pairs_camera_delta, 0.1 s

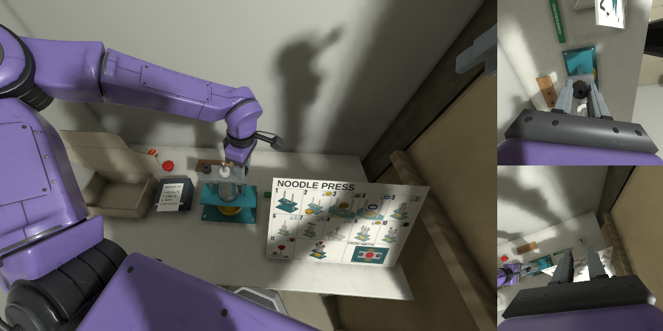R 336 -150 267, 12 15 98, 97 18 -14, 28. L -18 11 552, 0 61 79, -40 72 -56, 29. Base. Camera 693, 0 -62 -79

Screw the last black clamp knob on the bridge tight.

R: position x=+1 y=+0 z=+0 | L: position x=+1 y=+0 z=+0 rotation rx=-0.5 ry=+21.2 rz=+27.2 grip=-29
